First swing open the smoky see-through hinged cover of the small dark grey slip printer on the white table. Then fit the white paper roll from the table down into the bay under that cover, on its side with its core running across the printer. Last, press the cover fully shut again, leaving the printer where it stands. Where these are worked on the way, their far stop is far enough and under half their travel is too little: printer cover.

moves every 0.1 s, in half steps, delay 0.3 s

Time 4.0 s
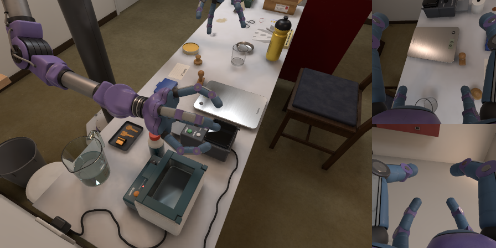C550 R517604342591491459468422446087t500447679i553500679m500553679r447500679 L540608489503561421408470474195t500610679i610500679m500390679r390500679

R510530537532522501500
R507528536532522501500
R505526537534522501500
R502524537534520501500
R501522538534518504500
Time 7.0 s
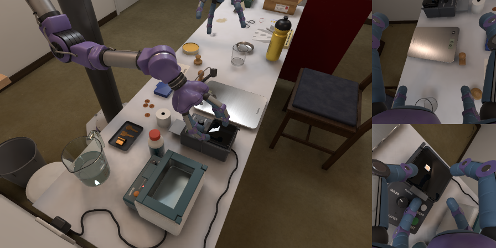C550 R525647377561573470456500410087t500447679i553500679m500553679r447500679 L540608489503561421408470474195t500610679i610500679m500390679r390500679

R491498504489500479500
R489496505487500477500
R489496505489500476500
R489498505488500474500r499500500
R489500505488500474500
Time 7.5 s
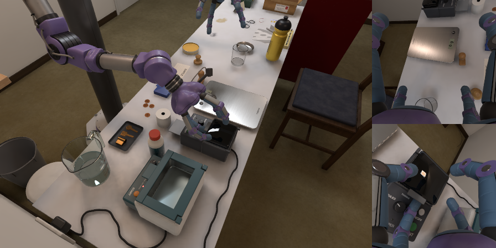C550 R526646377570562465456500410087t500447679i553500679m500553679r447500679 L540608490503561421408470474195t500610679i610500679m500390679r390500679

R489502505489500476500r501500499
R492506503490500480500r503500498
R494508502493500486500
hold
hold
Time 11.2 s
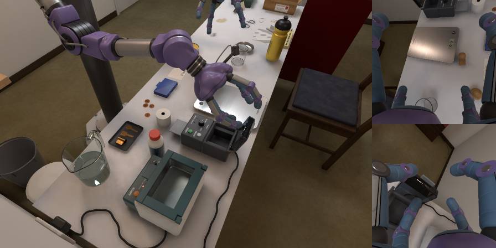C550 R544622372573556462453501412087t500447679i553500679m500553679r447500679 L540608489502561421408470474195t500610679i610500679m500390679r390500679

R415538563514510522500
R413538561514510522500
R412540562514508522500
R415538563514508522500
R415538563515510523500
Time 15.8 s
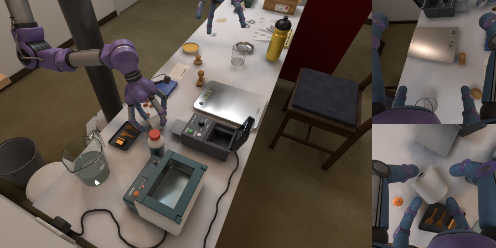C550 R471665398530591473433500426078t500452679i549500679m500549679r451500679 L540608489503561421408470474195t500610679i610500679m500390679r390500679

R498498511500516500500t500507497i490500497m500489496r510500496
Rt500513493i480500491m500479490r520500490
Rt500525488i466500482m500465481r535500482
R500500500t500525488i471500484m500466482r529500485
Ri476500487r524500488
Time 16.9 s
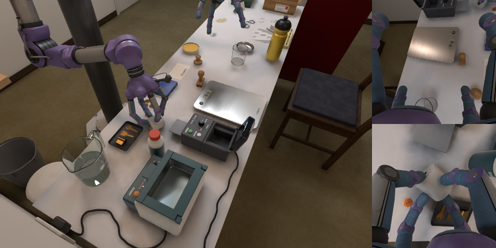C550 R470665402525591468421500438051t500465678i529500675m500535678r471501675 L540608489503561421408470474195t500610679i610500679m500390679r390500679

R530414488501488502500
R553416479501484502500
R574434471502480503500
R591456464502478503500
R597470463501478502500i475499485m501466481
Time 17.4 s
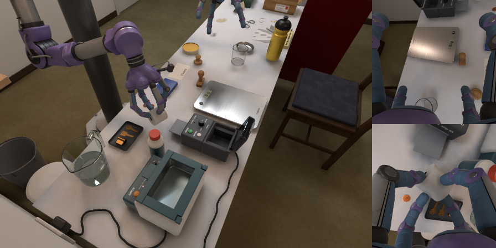C550 R474650400527592470425500434051t500465678i529500675m500535678r471501675 L540608489503561421408470474195t500610679i610500679m500390679r390500679

R599476461501478502500
R601478460501478502500
R604480461501478502500
R601482460500480500500
R595486462500482500500
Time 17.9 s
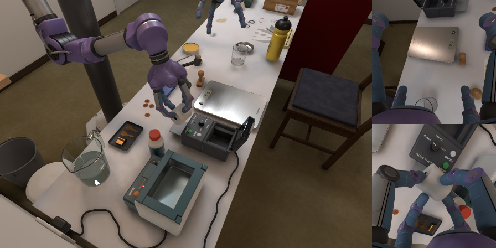C550 R498640391529593478440500420051t500465678i529500675m500535678r471501675 L540608489503562421408470474195t500610679i610500679m500390679r390500679

R589490464500484500500
R573496469499488498500
R552502478499492498500
R527504490
R509502496
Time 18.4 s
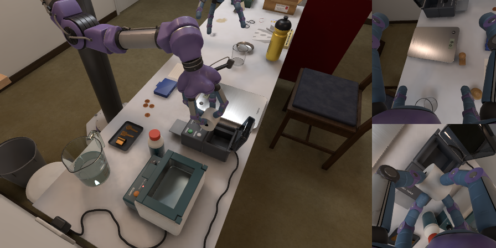C550 R523637381530594485454500411051t500465678i529500675m500535678r471501675 L540608489503562421408470474195t500610679i610500679m500390679r390500679

hold
Rt501524488i474499485r523499488
hold
R500500500
hold
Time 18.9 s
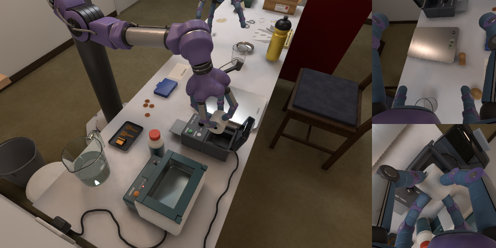C550 R528637379531594485456500410051t500465678i529500675m500535678r471501675 L540608489503561421408470474195t500610679i610500679m500390679r390500679

R506514498
R511532495
R513548494
R511554495
R506552498
R504542499t501524488i474499484m502466481r522498489
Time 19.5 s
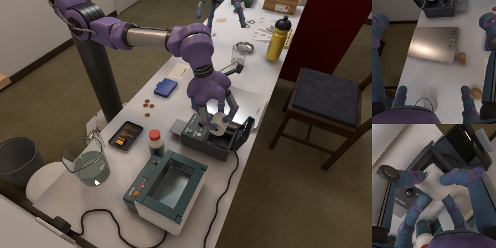C550 R529641378531594485456500410051t500465678i529500675m500535678r471501675 L540608489503561421408470474195t500610679i610500679m500390679r390500679

R502530499
R500524500
R500516500
hold
hold
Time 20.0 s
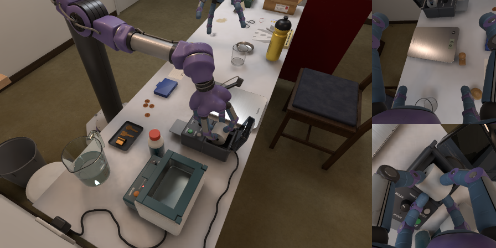C550 R531653378531594485456500410050t500465678i529500675m500535678r471500675 L540608489503561421408470474195t500610679i610500679m500390679r390500679

R503498501t501521490i477499486m501471485r519498491
R506496498t500509496i490499495m501487495r508499497
R506490498t500499500i501500500m500501500r499500500
R503482498t500497500i503500500m500503500r497500500
R498474501498500497500t500496500i505500500m500504500r495500500
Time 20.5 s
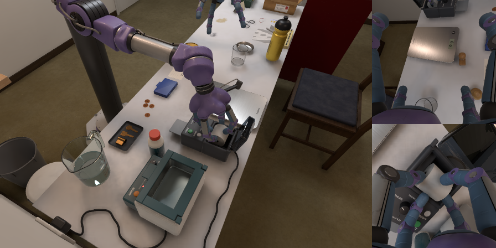C550 R531654377531594485456500410051t500465678i529500675m500535678r471500676 L540608489503561421408470474195t500610679i610500679m500390679r390500679

R496464501497500495500r496500500
R499444498494500487500i506500502m500503500r494500501
R510424493490500478500t500499500i507500503m500503500r493500502
R527422487486500471500t500499500i507500503r493500502
R543426479485500469500i505500502r495500502
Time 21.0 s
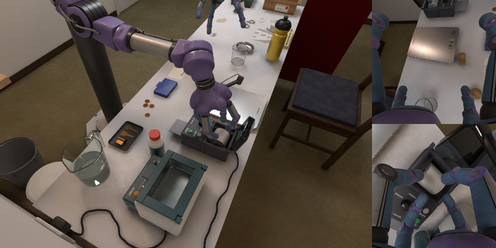C550 R531649377532593484456500410059t500460678i532500675m500539678r467500676 L540608489503561421408470474195t500610679i610500679m500390679r390500679

R553432472484500468500t500499501i503500502r497500502
R557436470485500467500i502500501
R558440472483500466500
R560438471483500466500i501500500
R561438472483500466500
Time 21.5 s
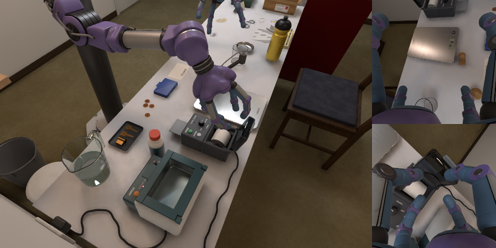C550 R540629373554580474456500410063t500459678i540500678m500541678r459500678 L540608489503561421408470474195t500610679i610500679m500390679r390500679

R560440471484500465500
R561452469484500468500
R563458468486500471500
R553478475489500479500
R537494480493502486500
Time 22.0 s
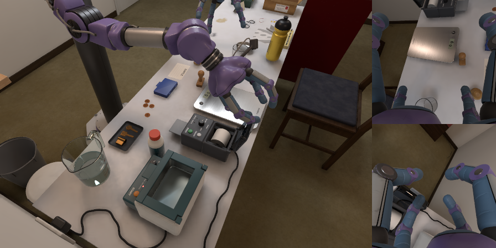C550 R557613365574557464456500410064t500458679i542500679m500541678r459500679 L540608489503561421408470474195t500610679i610500679m500390679r390500679

R520502490
R508502497499500498500
hold
R500500500
hold
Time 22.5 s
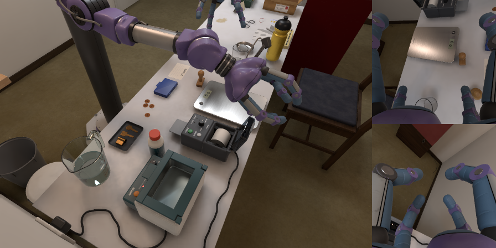C550 R569606359582541460456500410064t500458679i542500679m500541678r459500679 L540608489503561421408470474195t500610679i610500679m500390679r390500679

Rt500488500i512500500m500512501r488500500
Rt500476500i524500500m500524501r476500500
Rt500468500i534500500m500535500r465500500
Rt500463500i539500500m500539500r461500500
Rt500462499i540500499m500540499r460500499
Rt500464500i532500500m500532500r468500500
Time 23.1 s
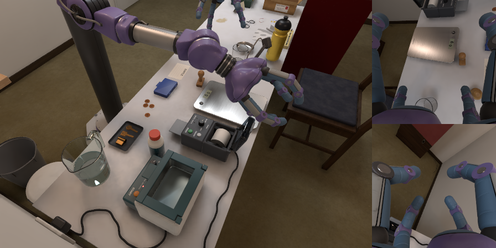C550 R569607359582541460456500410083t500448679i551500679m500551679r450500679 L540608489503561421408470474195t500610679i610500679m500390679r390500679

Rt500478499i523500499m500523499r476500499
Ri512500499m500513499
Rt500497499
Ri502500500
R498504501
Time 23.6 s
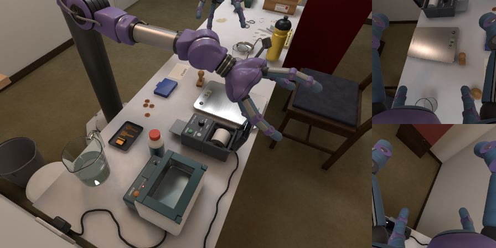C550 R569607359582541460456500410192t500393679i604500679m500604679r396500680 L540608489503561421408470474195t500610679i610500679m500390679r390500679

R495508503
R492512503t500501500
R492512503
R487506506501500502500
R476500511502500506500r497500499
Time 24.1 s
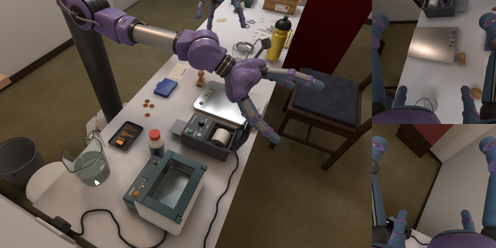C550 R568607359582541460456500410196t500390678i610500679m500610679r390500679 L540608489503561421408470474195t500610679i610500679m500390679r390500679

R462498518507500514500
R449502524513500523500r493500497
R444514527513500527500r491500496
R442528528513500527500
R445540526512500526500r499500500
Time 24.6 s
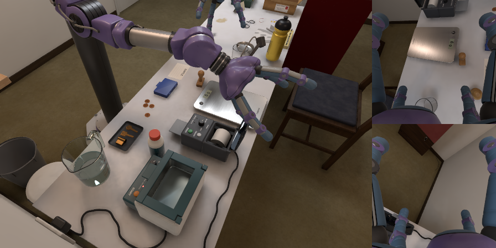C550 R563607362580545461456500410196t500391679i610500679m500610679r396500681 L540608489503561421408470474195t500610679i610500679m500390679r390500679

R449552524511500521500r501500501
R455564522509500518500r502500501
R458572520506500513500
R471564514503500508500
R486550507502500503500
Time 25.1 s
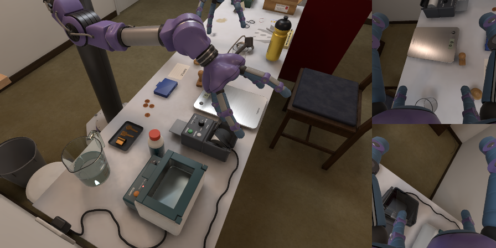C550 R548616369568565466456500410196t500391678i610500679m500610679r388500678 L540608489503561421408470474195t500610679i610500679m500390679r390500679

R497536502
R498530501
R500532500
R502534499
R502530499r494500498
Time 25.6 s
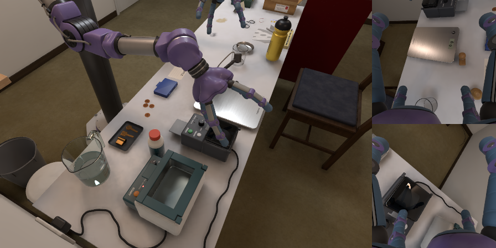C550 R542630372564570468456500410196t500390678i610500679m500610679r392500679 L540608490503561421408470474195t500610679i610500679m500390679r390500679

hold
Rr488499496
Rr486499496
Rr484499495
R502520499r483499494
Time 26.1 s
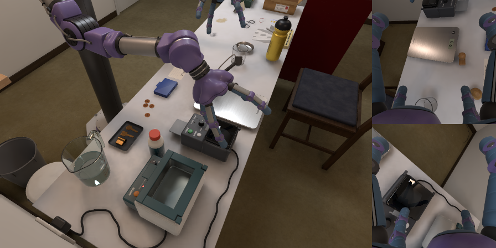C550 R542632372561573470456500410196t500391678i610500679m500610679r399500681 L540608490503561421408470474195t500610679i610500679m500390679r390500679

R500508500r481499494
R497490502r480499493
R488462508r480499492
R474440515r486500493
R453434526r503501501
R435446535r510501504
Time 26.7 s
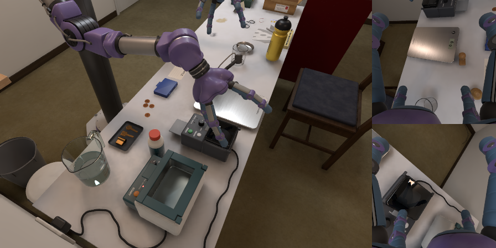C550 R541630372562572469456500410196t500391679i610500679m500610679r385499678 L540608489503561421408470474195t500610679i610500679m500390679r390500679

R428456540r512500505
R433462537r508500503
R449472528
R468482516
R487492509
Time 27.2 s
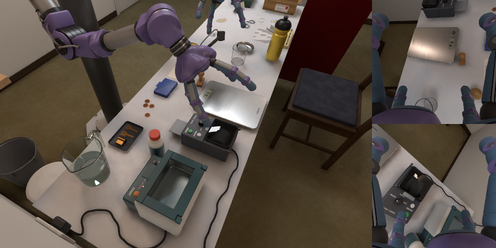C550 R527616381564570468456500410196t500390678i610500679m500610679r388500678 L540608489502561421408470474195t500610679i610500679m500390679r390500679

hold
R500500500
hold
hold
hold
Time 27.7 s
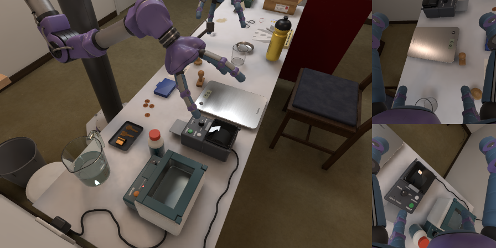C550 R521613384564570468456500410196t500391678i610500679m500610679r390500679 L540608489503561421408470474195t500610679i610500679m500390679r390500679

hold
hold
hold
hold
hold
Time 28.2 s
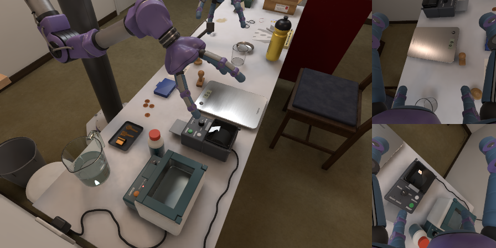C550 R521613384564571469456500410196t500391678i610500679m500610679r390500679 L540608489503561421408470474195t500610679i610500679m500390679r390500679

hold
hold
hold
hold
hold
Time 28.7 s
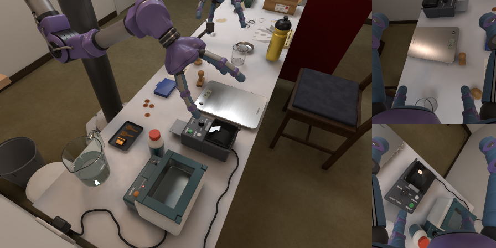C550 R521613384564571469456500410196t500391678i610500679m500610679r390500679 L540608489503561421408470474195t500610679i610500679m500390679r390500679

done
